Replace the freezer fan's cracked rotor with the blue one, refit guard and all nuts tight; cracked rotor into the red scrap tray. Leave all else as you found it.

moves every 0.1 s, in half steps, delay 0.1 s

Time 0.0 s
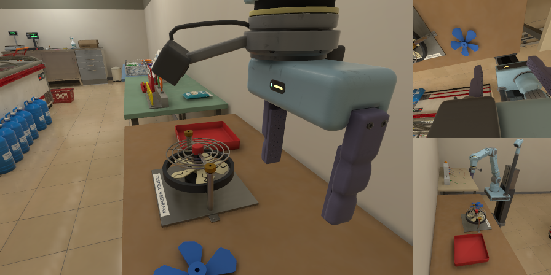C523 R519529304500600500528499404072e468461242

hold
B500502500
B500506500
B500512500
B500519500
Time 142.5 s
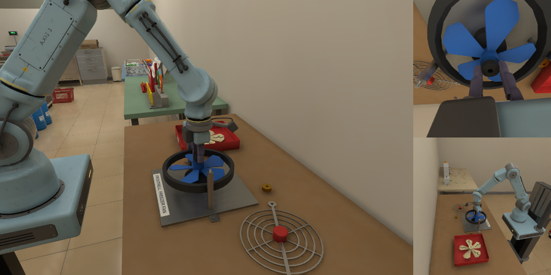C523 R496583397500600500465500594029e440473407

hold
hold
hold
R506500500500462500500
R513500499500420500500
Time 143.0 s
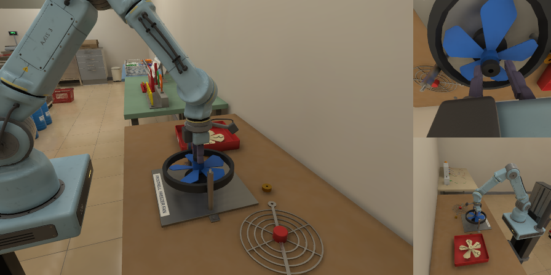C523 R496583396500600499466500594037e440473408

R515500502501398499500
R512500510500388500500e513496455
R509500516500382500500e511498459
R506500519500382500500e508498465
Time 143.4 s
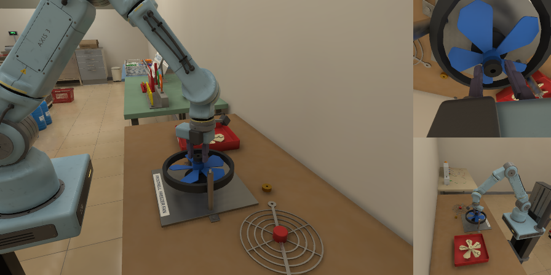C523 R499583398500600500409500542037e443472400

R501500518500382500500
R497498517500382500500
R494500517500384500500
R490500515500382500500
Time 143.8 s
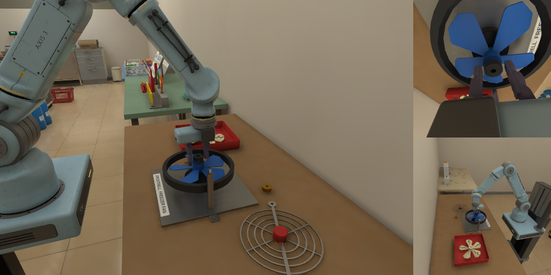C523 R499583402500600500411500455037e444472393

R485500511500382500500
R483500508500384500500
R481500506500382500500
R483500502500382500500
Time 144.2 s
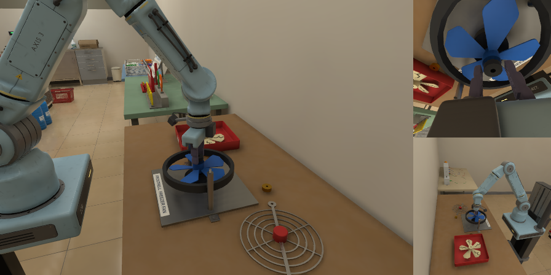C523 R495583404500600500490500400037e444471384

R483500497500382500500e500500456
R482500492501382499500e500502453
R483500488501384499500e502502455
R488500487500386500500e503504456
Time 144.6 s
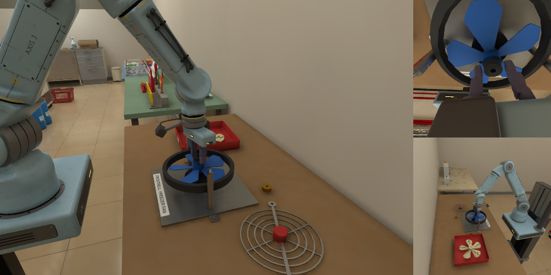C523 R492583403500600500571500430037e445471375

R492500486500386500500e503508456
R495500483500386500500e503508453
R499500482500388500500
R502502482500392500500
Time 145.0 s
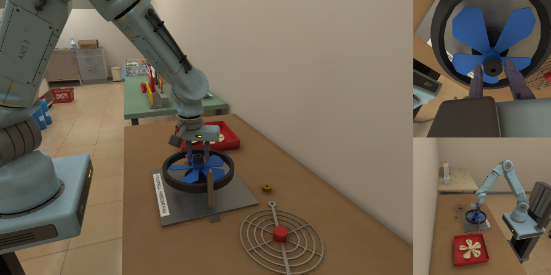C523 R491583400500600500600500509037e446473365

R505500485501396499500
R506500486500398500500
R512500489500400500500e513526452
R514500495500408500500e516528455
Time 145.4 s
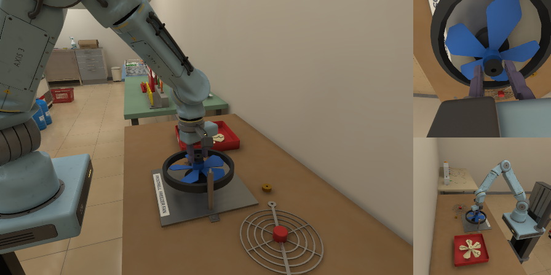C523 R492583397500600500564500577037e448477355

R511500498500430500481
R506500503500464500500
R503500503500492500500
R500500503500506500500
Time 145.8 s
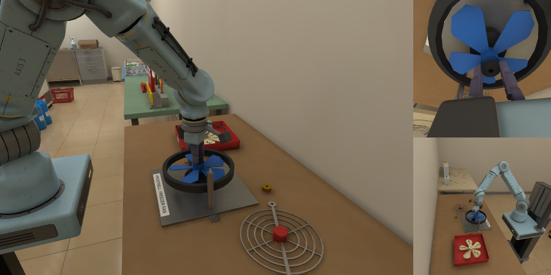C523 R494583397500600500536500593027e449480352

R499500501500524500500
R494500503500554500500
R493500504500578500500
R493500507500594500500
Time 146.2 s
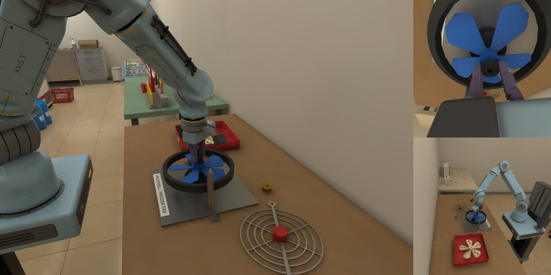C523 R493583397500600500561500579027e449479354

R493500510500600500500
R497500511500606500500
R498500513500606500500e495488535
R501500513500608500500
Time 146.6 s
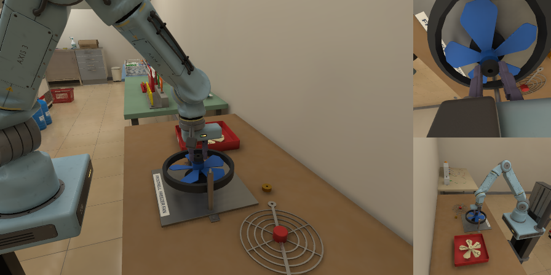C523 R492583400500600500600500504027e446474364

R504500513500612500500
R505500512500616500500
R508500512500614500500
R511500509500616500500
